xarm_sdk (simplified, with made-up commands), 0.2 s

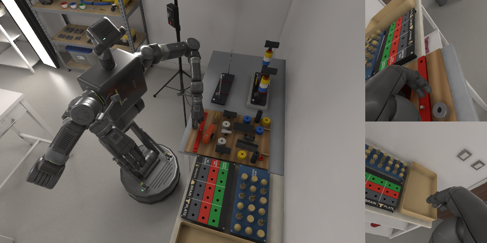R 381 -307 449, 0 0 -100, 100 0 0, 96, tips 15 -12 123, 21 106 124, 4 106 125, -13 107 122, -28 104 102. L 357 185 65, 0 0 -100, -53 85 0, 46, tips 15 -16 124, 24 -77 125, 7 -77 126, -10 -40 66, -21 -39 59. Base. Camera 770 -511 1126, -36 50 -79, 84 54 -5
right.set_servo_cartesian([381.0, -306.9, 449.5, 179.8, 0.2, 89.9])
right.set_gripper_position(850)
right.move_thumb(15.0, -12.0, 123.1)
right.move_index(21.1, 105.6, 124.2)
right.move_middle(4.0, 106.3, 125.3)
right.move_ring(-12.5, 106.7, 121.6)
right.move_little(-28.1, 104.4, 102.2)
left.set_servo_cartesian([357.1, 185.3, 65.3, -179.7, 0.0, -147.7])
left.set_gripper_position(404)
left.move_thumb(14.8, -16.4, 124.3)
left.move_index(23.7, -77.0, 125.5)
left.move_middle(6.7, -77.2, 125.6)
left.move_ring(-9.8, -40.0, 65.8)
left.move_little(-20.9, -38.9, 59.4)
base.move(0.0, 0.0, 0.0)

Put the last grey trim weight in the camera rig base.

right.set_servo_cartesian([381.0, -306.6, 449.5, 179.7, 0.2, 89.9])
left.set_servo_cartesian([356.8, 184.6, 41.5, -180.5, 0.2, -147.8])
left.set_gripper_position(406)
left.move_thumb(14.8, -16.7, 124.3)
left.move_middle(6.7, -77.6, 125.5)
left.move_ring(-9.8, -40.0, 65.2)
left.move_little(-20.6, -38.9, 59.5)
